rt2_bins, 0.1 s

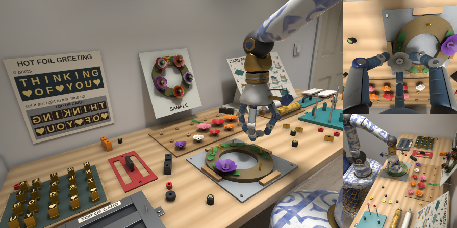R 351 -6 83, -1 0 -100, 54 84 -1, 51, tips 0 -34 147, 29 16 147, -29 16 147. Base. Camera 6 460 344, 83 -45 -32, -50 -86 -9

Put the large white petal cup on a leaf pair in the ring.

0 122 128 125 128 128 128 190 128 128 128 128 128 128 128 128 128 128 128 128
